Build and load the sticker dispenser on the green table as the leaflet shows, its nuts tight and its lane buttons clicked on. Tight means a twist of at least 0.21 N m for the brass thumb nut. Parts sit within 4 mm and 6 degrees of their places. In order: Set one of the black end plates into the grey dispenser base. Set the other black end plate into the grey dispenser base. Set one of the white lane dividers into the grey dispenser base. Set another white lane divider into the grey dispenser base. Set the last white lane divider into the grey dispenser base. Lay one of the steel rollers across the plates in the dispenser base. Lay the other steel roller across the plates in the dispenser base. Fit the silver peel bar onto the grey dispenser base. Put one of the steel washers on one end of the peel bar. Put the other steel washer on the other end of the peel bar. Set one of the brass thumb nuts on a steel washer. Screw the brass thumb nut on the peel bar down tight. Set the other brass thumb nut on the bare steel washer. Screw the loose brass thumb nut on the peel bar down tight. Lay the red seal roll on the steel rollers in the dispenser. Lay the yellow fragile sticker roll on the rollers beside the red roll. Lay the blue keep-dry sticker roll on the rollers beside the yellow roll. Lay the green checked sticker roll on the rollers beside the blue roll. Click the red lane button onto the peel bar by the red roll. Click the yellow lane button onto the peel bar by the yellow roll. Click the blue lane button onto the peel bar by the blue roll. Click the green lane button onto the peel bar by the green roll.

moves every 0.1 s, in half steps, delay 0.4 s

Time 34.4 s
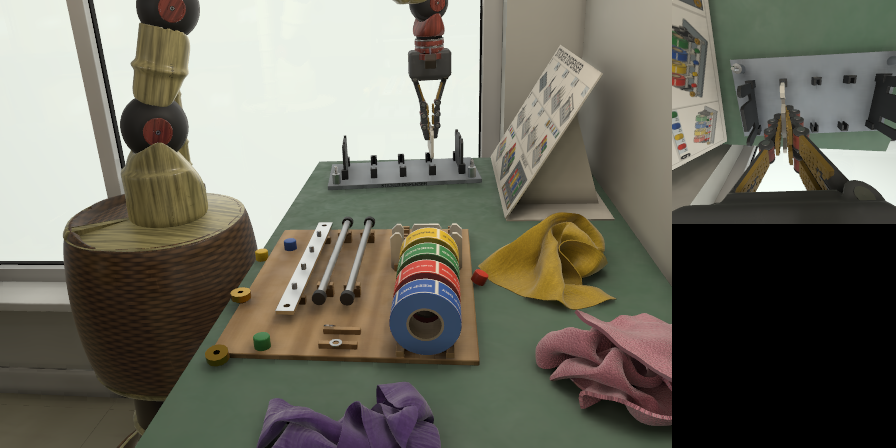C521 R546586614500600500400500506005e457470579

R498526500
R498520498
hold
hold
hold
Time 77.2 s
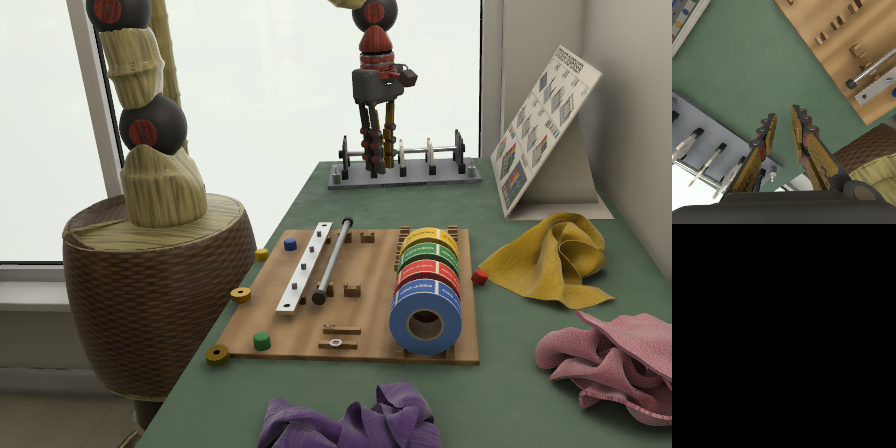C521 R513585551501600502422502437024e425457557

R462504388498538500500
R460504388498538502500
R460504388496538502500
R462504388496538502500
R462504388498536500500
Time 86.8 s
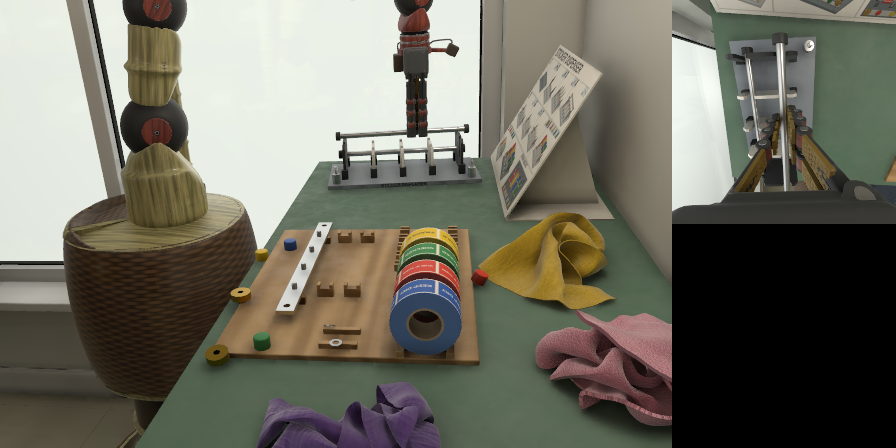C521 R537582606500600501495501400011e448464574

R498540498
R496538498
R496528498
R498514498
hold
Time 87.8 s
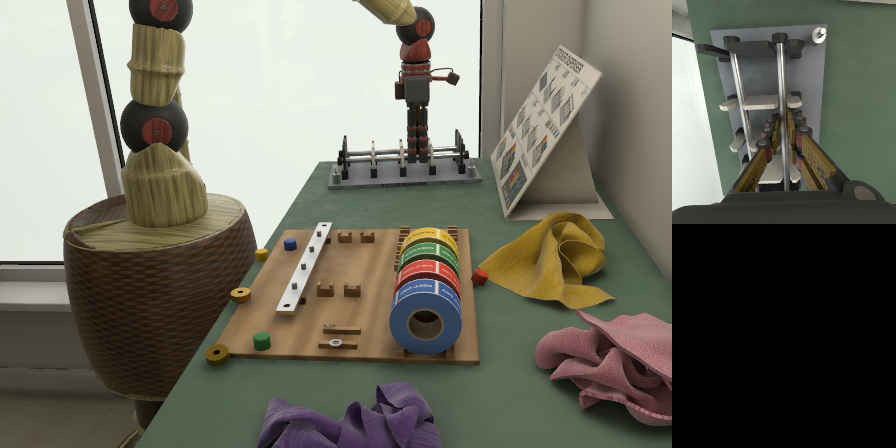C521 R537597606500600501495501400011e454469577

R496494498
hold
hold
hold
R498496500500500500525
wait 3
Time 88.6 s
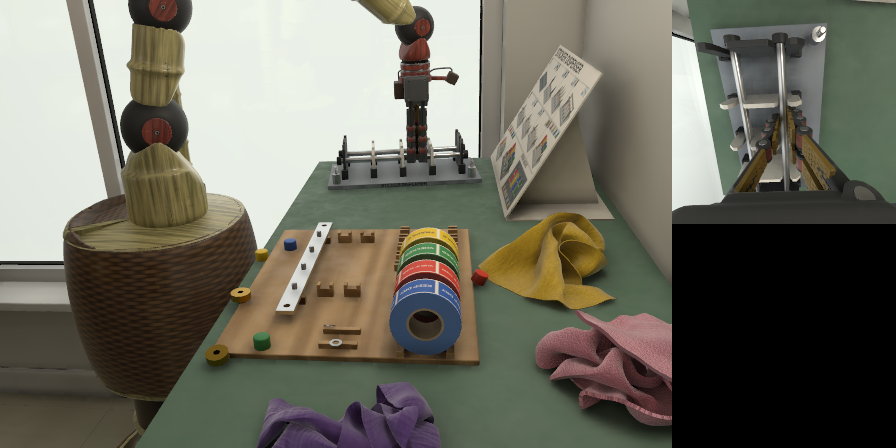C521 R537597606500600501495501400011e454468577

hold
hold
hold
hold
R498494498
R498482498
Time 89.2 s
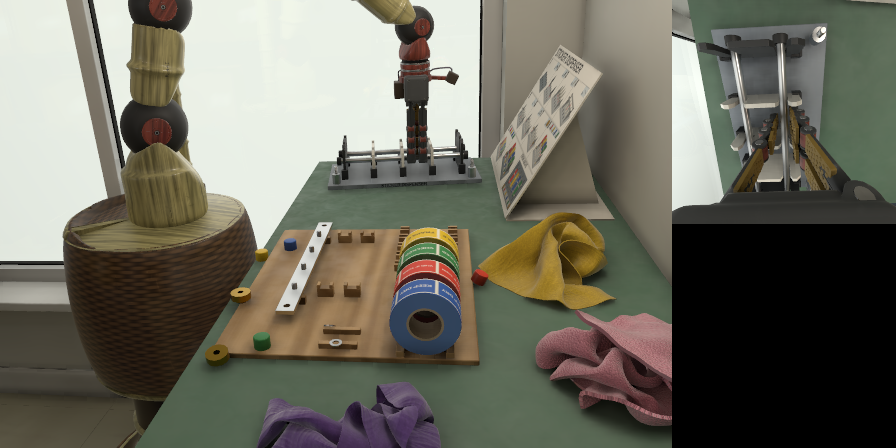C521 R537597607500600501495501400026e454468577

R498464498
R496438498
R494420492500508500500
R487430477500526500500
R480458463500546500500
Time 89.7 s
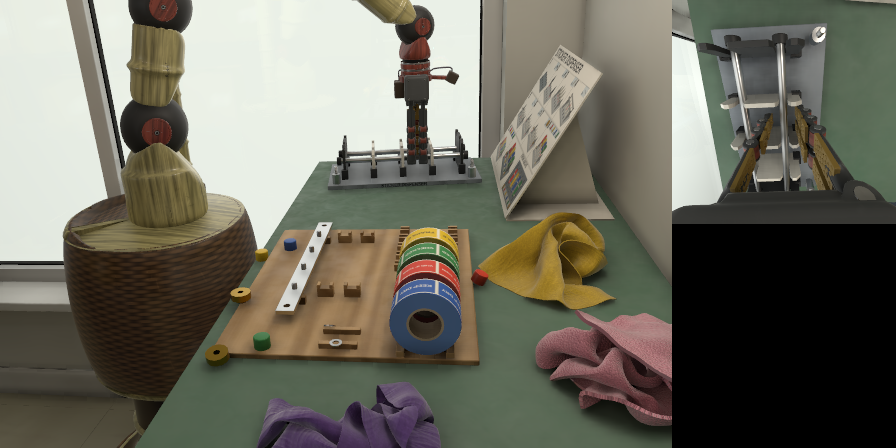C521 R537596607499600501495501400036e454468577

R473484448500560500500
R469496440500570500500
R467500438500576502500
R465500438500576502500
R467502438498576500500
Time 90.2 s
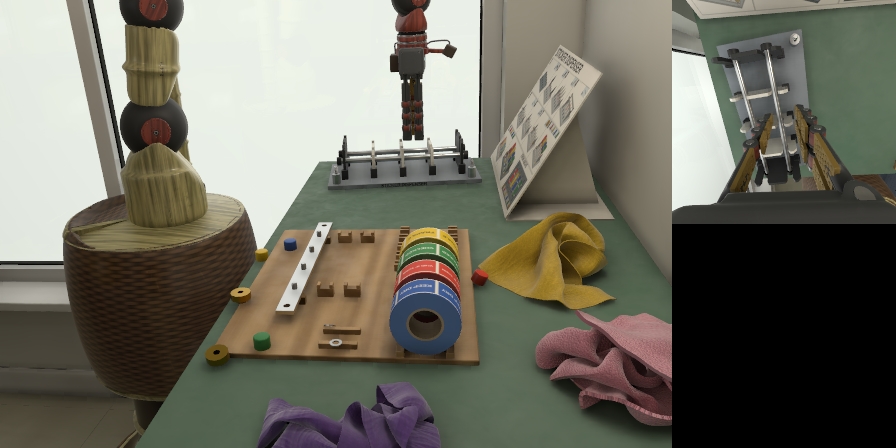C521 R534581601500600501472501404036e444462571

R467502438498576500500
R465500438498574502500
R467500438500574502500
R467500438498576500500
R467502438498576500500
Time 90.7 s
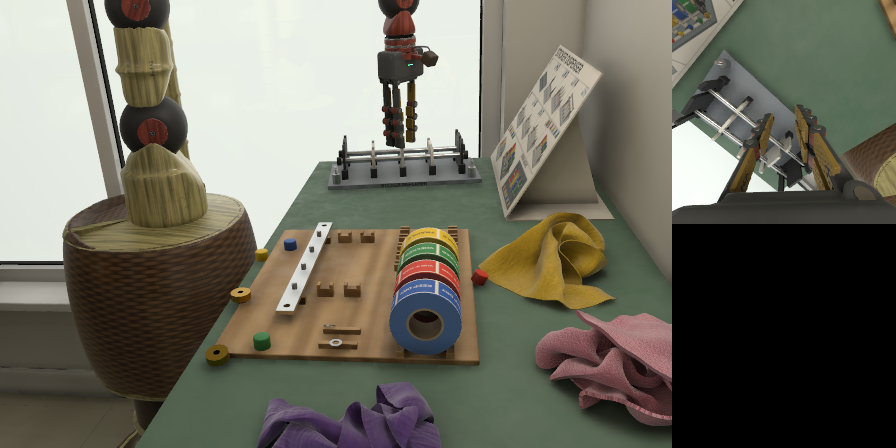C521 R527582587501600501422501437036e437460566

R465502438498574500500
R467502438500574502500
R467502438500576502500
R469500438498576500500
R467500438498576500500
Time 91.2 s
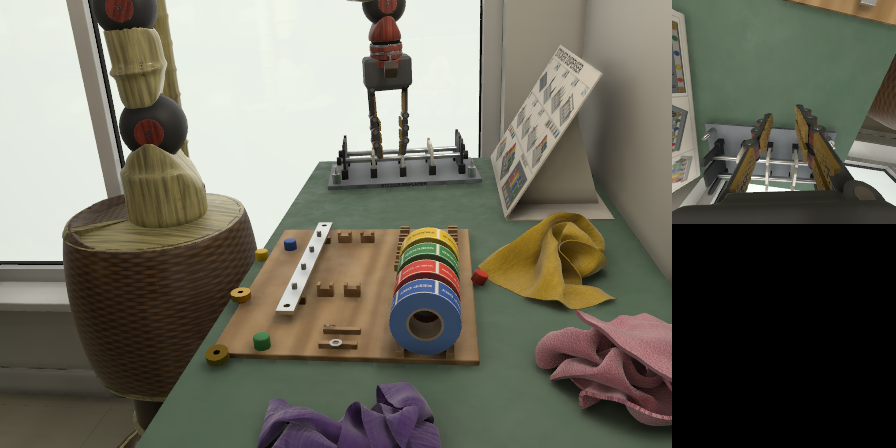C521 R519583571501600501400501500036e429457561

R467500438498576502500
R465502438498576502500
R467502436498574502500
R467500438500574500500
R467500438500576500500
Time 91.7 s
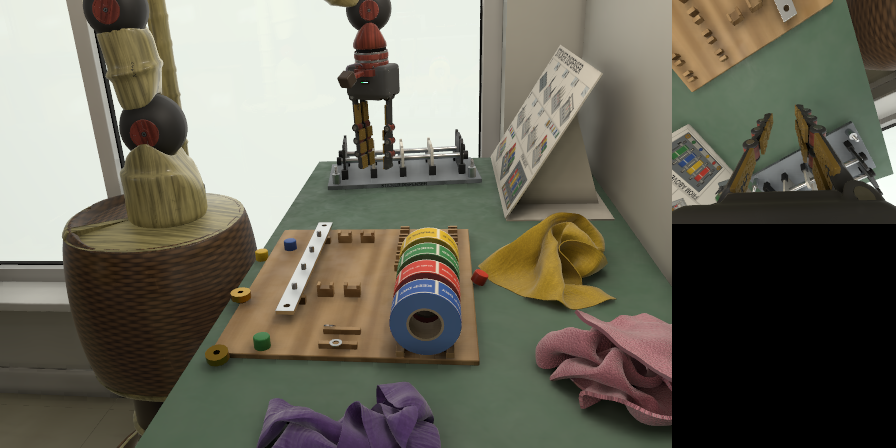C521 R511584555501600500422501563036e423456558

R467502438498576500500
R467502438498574502500
R467502438498574502500
R467502438498576500500
R467502438498576500500
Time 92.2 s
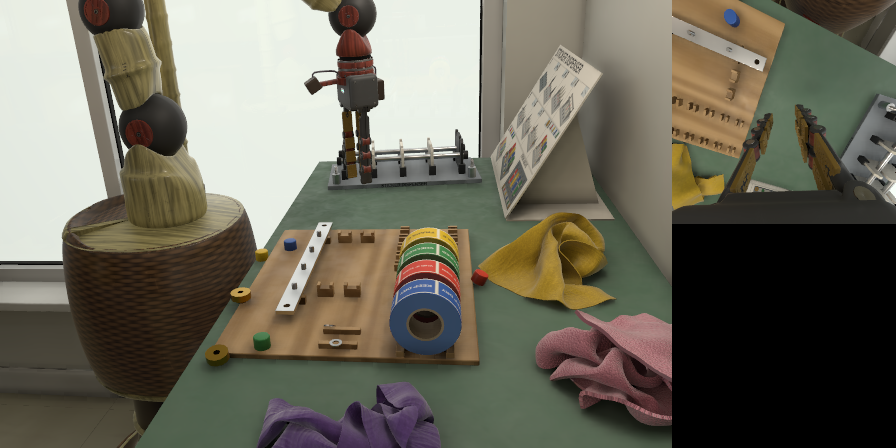C521 R502585537500600501486499599036e417456555

R465500438500576500500
R467500438500574500500
R467502438498574502500
R467502440498574502500e509496486
R467502440498576502500
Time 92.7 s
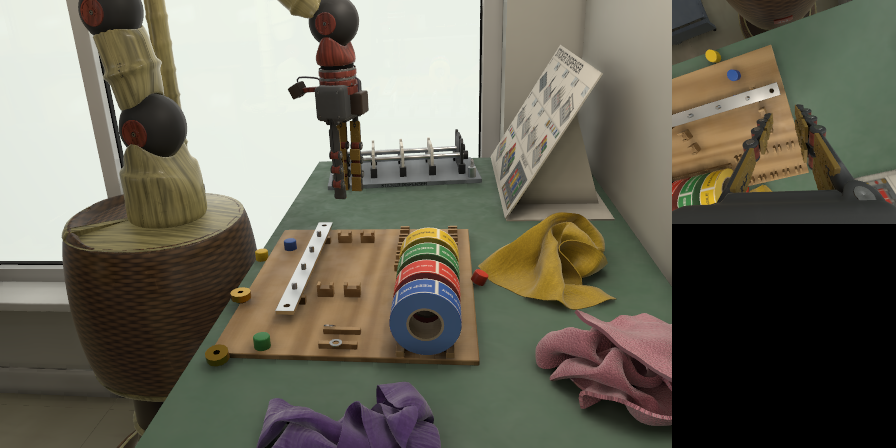C521 R494586522500600500552500586036e415456554

R467500438498576500500
R469504440498574500500
R471510444498568500500
R475520453500558502500
R484528469500538502500
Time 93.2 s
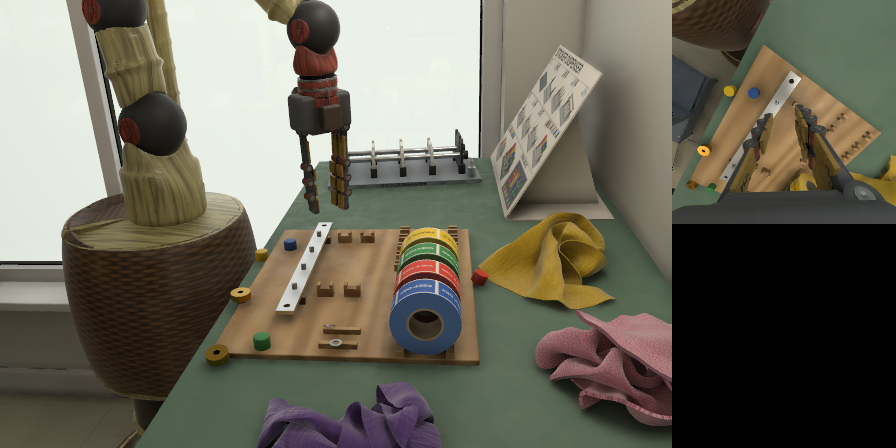C521 R487587507500600501591500541036e415455551

R493530486498518500500
R496518498
R498504502498500500500
hold
hold
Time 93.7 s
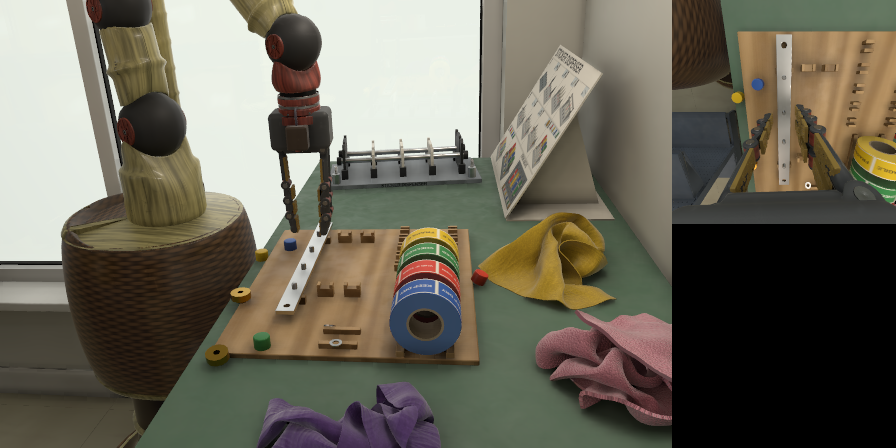C521 R480591494500600501599500487036e418456546

hold
hold
hold
R500498502
hold
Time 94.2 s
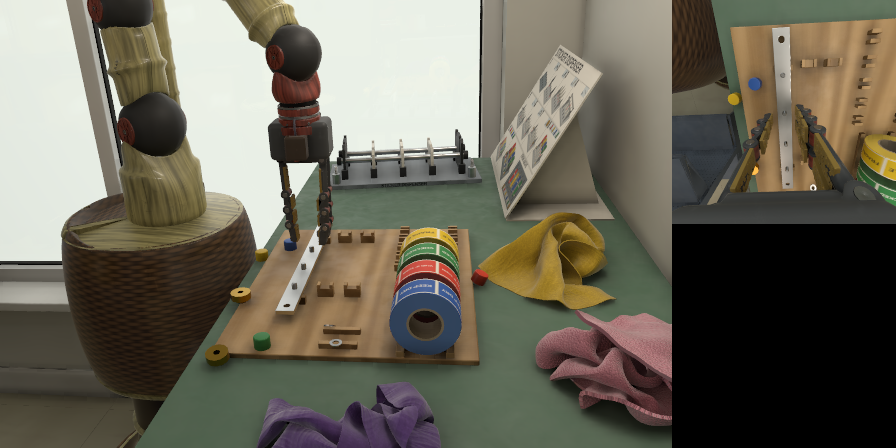C521 R480594494500600500599500484036e419457545

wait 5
R498510502
R500526502
R498534502
R498532500
R498518502
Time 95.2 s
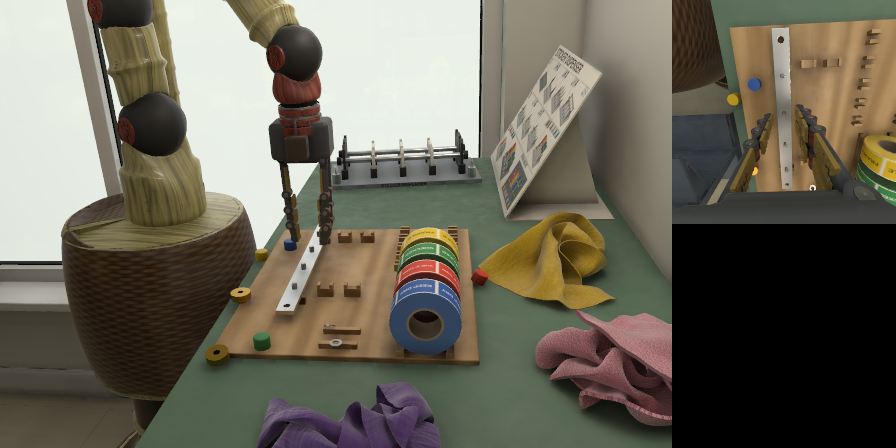C521 R481595494500600500599500485036e420457545

R498504502
hold
hold
R498498500500500500464
hold
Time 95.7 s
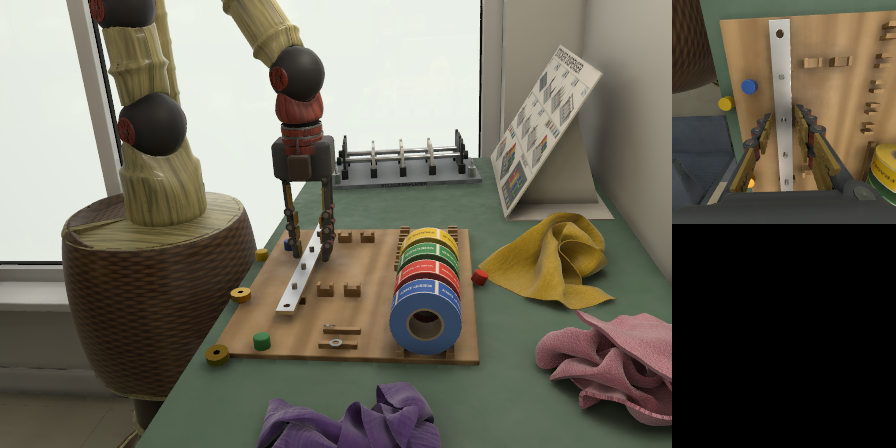C521 R481602494500600500599500485036e423459542

hold
hold
hold
hold
hold
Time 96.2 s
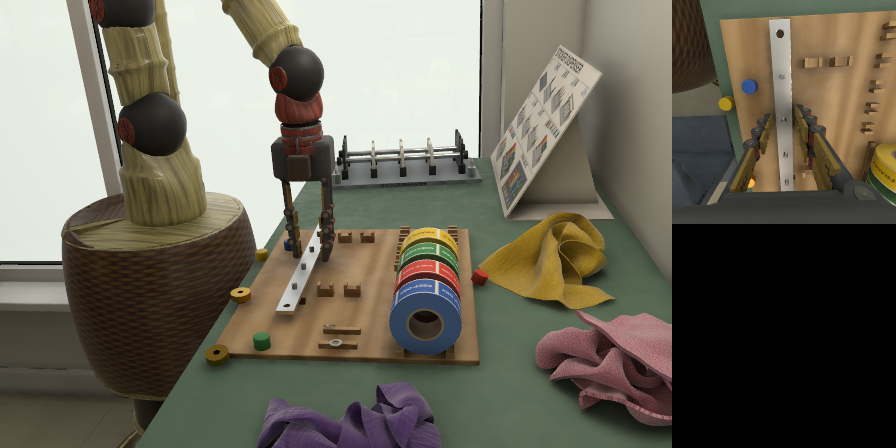C521 R481602494500600500599500485035e423459542

hold
R500494502
R500482502
R500466504
R505446518498492498500
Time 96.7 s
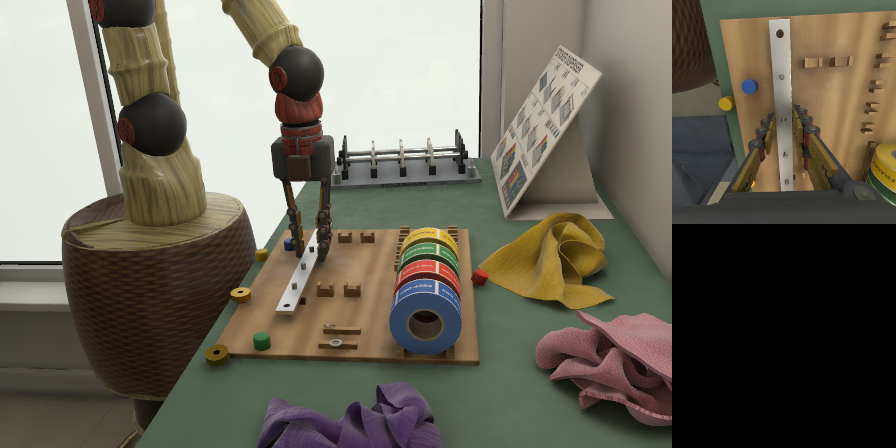C521 R480602494500600500599500485025e423459542

R512434539500482500500
R524444567500468500500
R535466590500456500500
R540486604502450500500
R540492606502450500500
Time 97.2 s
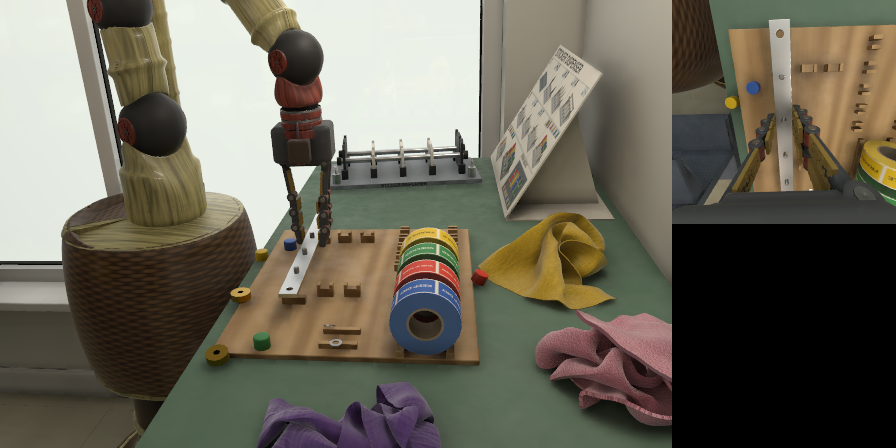C521 R482592498500600500600500490025e418456548

R538494606502448500500
R538492606502448498500
R540492608504448498500
R540492606504448498500
R540494606504448500500
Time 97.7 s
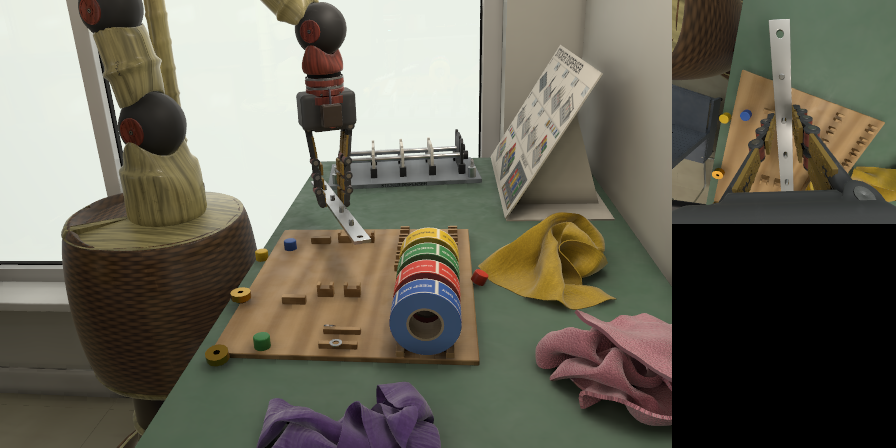C521 R492588523500600499595501532025e414455554

R540492606502448500500
R542492606502450498500
R540492606504450498500
R540492604504448498500
R540492604502448500500
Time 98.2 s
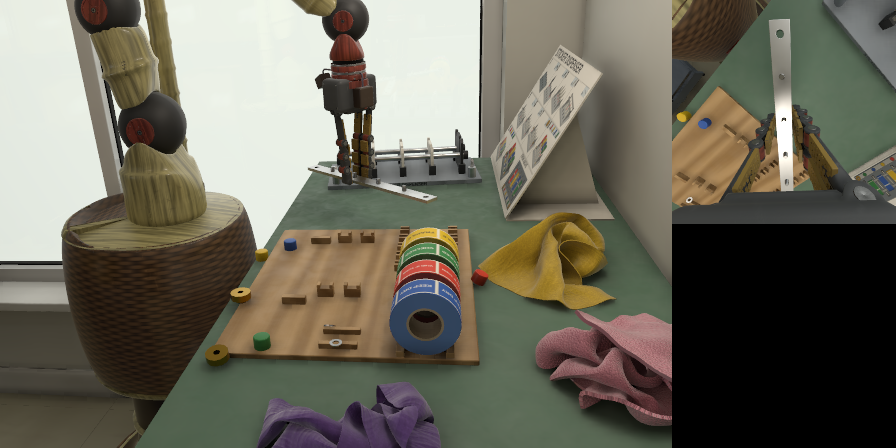C521 R502587548500600499574501568025e417455557

R542494606502448500500
R540496604502450500500
R535504590504456498500
R526514572504464498500
R516524543502478498500
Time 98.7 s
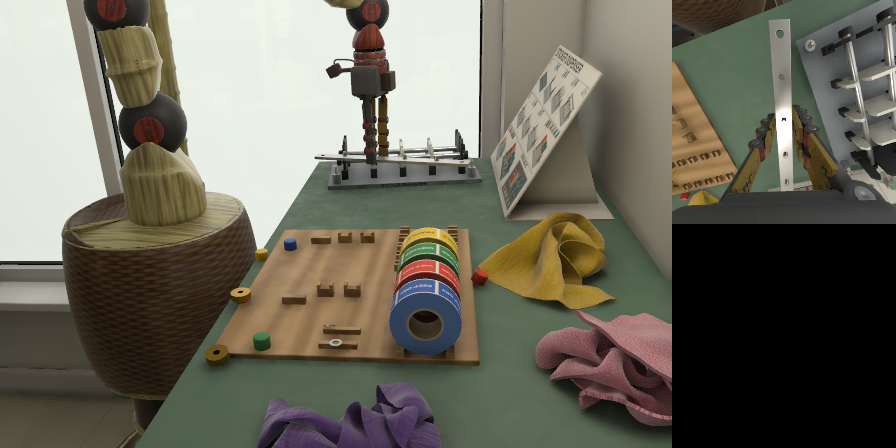C521 R514585579500600499532501595025e428457563

R507526518
R500518504502498498500
hold
hold
hold
